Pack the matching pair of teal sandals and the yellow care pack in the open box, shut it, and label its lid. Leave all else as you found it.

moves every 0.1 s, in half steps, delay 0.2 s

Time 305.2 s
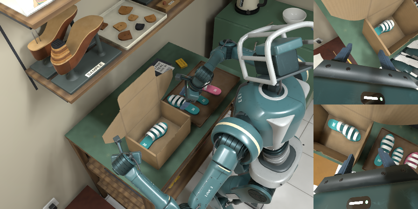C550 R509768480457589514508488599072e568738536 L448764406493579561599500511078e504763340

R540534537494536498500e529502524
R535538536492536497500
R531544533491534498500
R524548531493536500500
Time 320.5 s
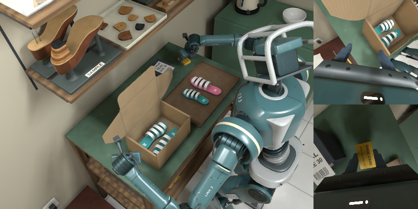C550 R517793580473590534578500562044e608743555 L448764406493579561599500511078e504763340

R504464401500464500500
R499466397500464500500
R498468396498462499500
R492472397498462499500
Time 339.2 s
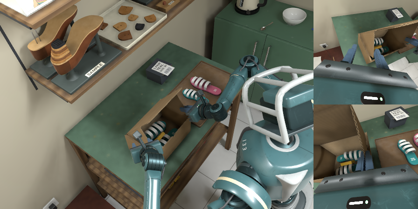C550 R506767468432550555563499578003e587737500 L462742409474561574596507528060e479730296

L493472522491532518500e481490528
L493472522493532520500
L494470521494530518500
L493472520492530517500
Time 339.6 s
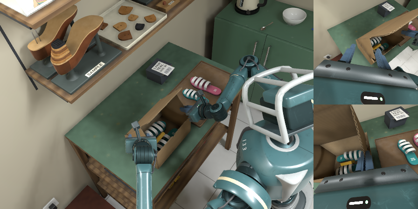C550 R506767468432550555562499578003e587736500 L461736414484563576598520505060e475728302

L492472521492532517500
L492472521492532517500
L493470520493532520500
L493472520493532520500
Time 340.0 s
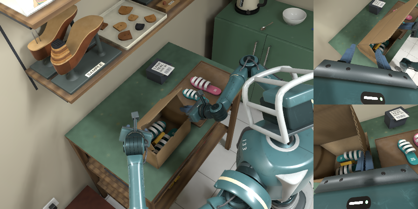C550 R506767468432550555562499578003e587736500 L459729419494566575592533478060e472727310

L493472520492530517500
L493472520492530517500
L493472522494530518500
L500476527494528515500
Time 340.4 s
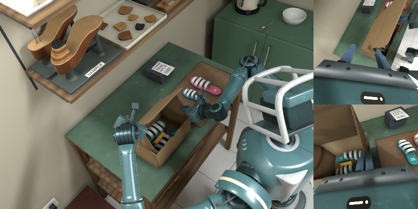C550 R506767468432550555562499578003e587736500 L458724423501569572581541459060e469725320

L514484538493522510500
L532494551494514505500
L549504564493506500500
L559510574494502495500
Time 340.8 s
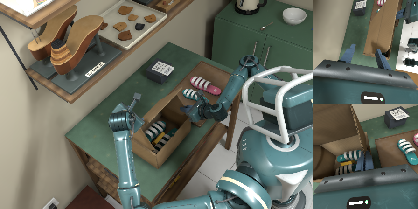C550 R506767468432550555563499578003e587736500 L461721430508573568570545444060e467722331

L563512577495500494500
L559512571496500492500e503486562
Re500496500 L545510553
L529504534498500496500
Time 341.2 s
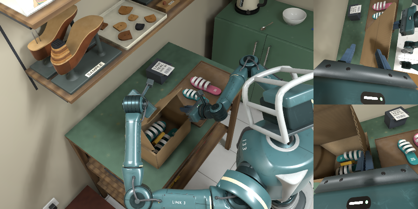C550 R506767468432550555562499578003e587737500 L474723446512575565571539441060e467719345

L514502515
L504502505
hold
hold
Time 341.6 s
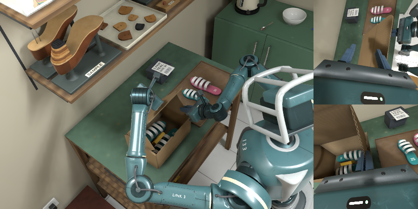C550 R506767468432550554563499578003e586736500 L478723451513576564572537441060e467718350

R500500500497500500490 L505504496
L513510492498500499500
L521520488
L525530484498500499500
L523538482498500496500
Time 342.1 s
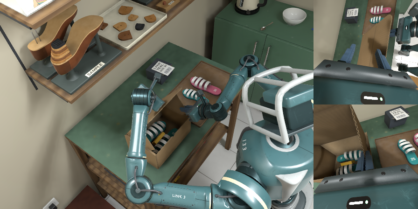C550 R506767468433550554563500578002e586736500 L480725449513576563572537441059e467719348

L522546484
L517554488495500496500
L510558493
R500498500498500499500 L500558500495502496500
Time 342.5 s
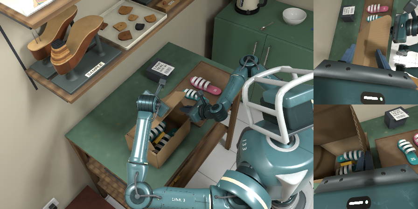C550 R506767468432549555563500578002e587736500 L484732446514576563573535441059e466723344

L494556505495502496488
L489552512
L486548515498500499500
R498500499 L486538519
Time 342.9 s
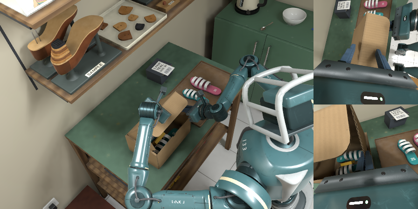C550 R506767468433550555563500578002e587736500 L484744447517578561573532440048e466728344

L490538520
L492530517497500500500
L495524514497500500486
L493516512
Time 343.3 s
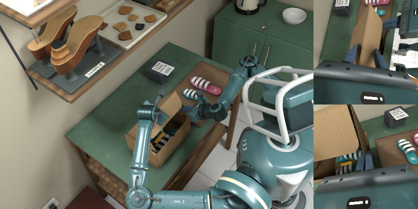C550 R506767468433550555563500578002e586736500 L482748450517577561573532440048e466730346

R498498499500498500510 L494512511
R498498499
hold
hold
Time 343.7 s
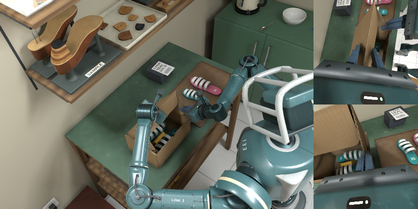C550 R505767468432549555563500578009e586736500 L481749451516578561573532440035e466730347

R503502500498500499504
R511494496497500498500
R520486493496500495500
R532478491494496491500
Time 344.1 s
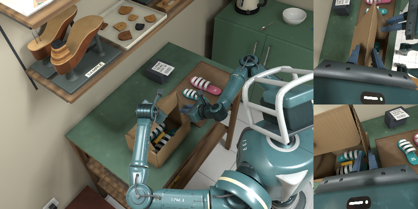C550 R506767468433550554563500578016e587736500 L481749451517578561573531440034e466731347

R538472496491490486500 L498508503
R538472509489484482500 L503514500502500504500
R533476522488478479510 L508522496507500510500
R529480534493476480500 L516532489514500518500
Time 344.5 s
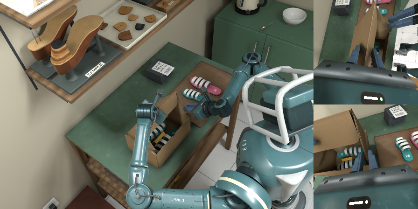C550 R514761467435560546557499582016e594731503 L481750451516578561573533440034e466731347

R526484542498476483500e585474513 L519540484519500524500
R522492551506478485500e574482508 L520546483524500528500
R515502561518480486500e565490506 L519548484524500528500
R507512568524480488500e552498501 L517546488519500524500
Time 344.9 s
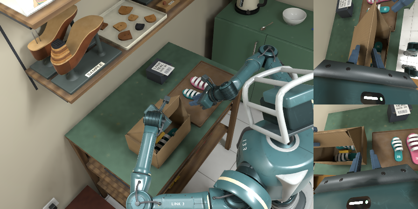C550 R520758475437569534542494590026e611726506 L485756448504570572566552446034e466735338

R503516570528480489500e543502499 L514542488512500517500
R497518570528480489500e534504498 L510530490500500503500
R494520568527480490500e527506500 L508520493488500486505
R493522567527480490500e523506500 L506514495479500474500
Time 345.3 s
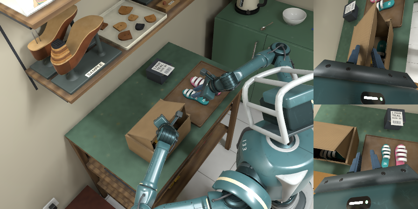C550 R521760488438569537529476593026e621726506 L488764446495562578559565452035e468741332

R491522566527480490500e518504499 L506512495476500472515
R487522568528480489500e513504500 L509510492478500473500
R485522566530480490500e510504500 L510508490481500478516
R485524564529480492500 L514512488485500484500
